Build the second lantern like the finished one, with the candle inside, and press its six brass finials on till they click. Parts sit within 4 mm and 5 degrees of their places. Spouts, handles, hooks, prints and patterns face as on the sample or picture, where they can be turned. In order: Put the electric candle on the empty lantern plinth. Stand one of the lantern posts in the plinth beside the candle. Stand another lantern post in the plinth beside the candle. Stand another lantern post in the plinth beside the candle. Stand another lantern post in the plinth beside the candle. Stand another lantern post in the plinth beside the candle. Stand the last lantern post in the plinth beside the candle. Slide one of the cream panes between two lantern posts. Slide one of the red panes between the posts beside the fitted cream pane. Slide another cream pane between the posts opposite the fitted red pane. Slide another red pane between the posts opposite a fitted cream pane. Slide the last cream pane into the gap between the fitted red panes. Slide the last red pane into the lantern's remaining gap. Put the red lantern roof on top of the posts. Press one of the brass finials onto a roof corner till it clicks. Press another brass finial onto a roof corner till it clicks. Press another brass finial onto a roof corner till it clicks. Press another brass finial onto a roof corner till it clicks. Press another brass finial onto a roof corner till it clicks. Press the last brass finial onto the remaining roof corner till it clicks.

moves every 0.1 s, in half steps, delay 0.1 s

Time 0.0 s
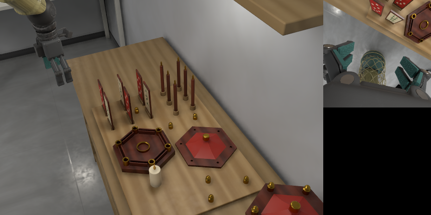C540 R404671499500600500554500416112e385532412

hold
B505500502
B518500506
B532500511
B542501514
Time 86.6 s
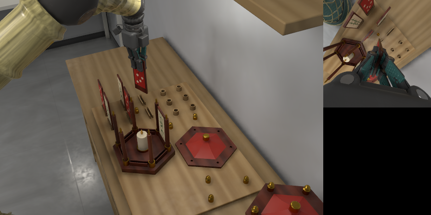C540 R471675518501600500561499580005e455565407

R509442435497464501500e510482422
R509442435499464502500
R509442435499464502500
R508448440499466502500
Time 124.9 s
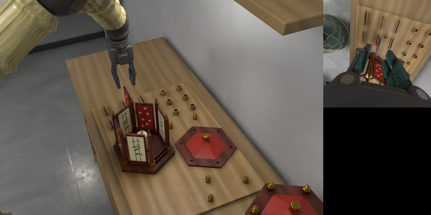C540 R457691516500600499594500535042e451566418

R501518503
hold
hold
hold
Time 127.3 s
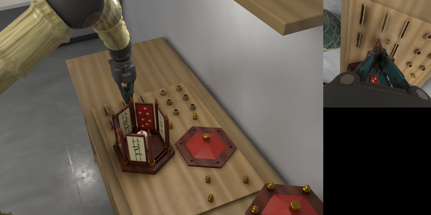C540 R457711516500600499593500538005e453575425

R497496501
R497488501
R500474500
R500450500
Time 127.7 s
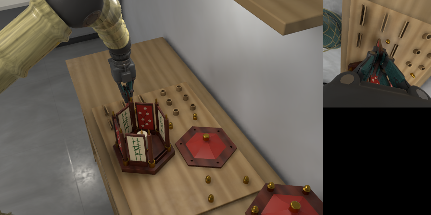C540 R457708516500600499593500538005e453573424

R500428500e492466471
R504410498500502500500e490460463
R512400496500506500500e488458458
R530400490500512500500e490460454
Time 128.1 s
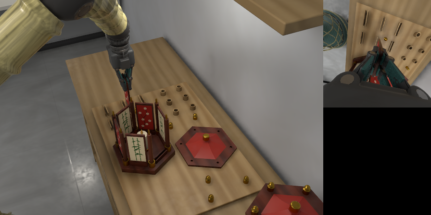C540 R458689516501600500593499536005e450564416

R544406482500516500500e493464454
R556414473500522500500e495470450
R563422466500528500500
R564428459500532500500
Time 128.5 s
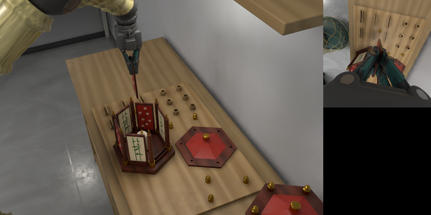C540 R469670510501600500598499520005e449557405

R563432454498532499500
R557440448498534499500
R550450444500534500500e494478452
R544462438500534500500e496482449
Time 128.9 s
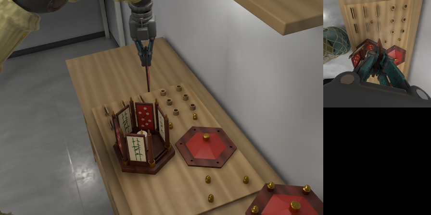C540 R482657499501600500600499495005e447552394

R539472432500536500500e491480450
R528484430498536499500e488480451
R518490427498536499500
R511496420500534500500
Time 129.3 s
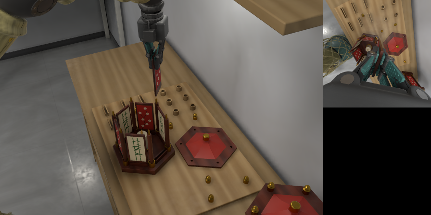C540 R489653484501600500595499468005e445547383

R504498416499534502500
R496500414497534501500
R490502419498532499500
R487510436500526500500e483486455
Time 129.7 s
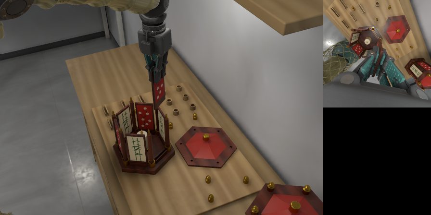C540 R489653466501600500584499445005e440541370

R489526456500516500500e496498472
R496552476497508501500e509508501
R499574495e521518520
R499588502e529526529
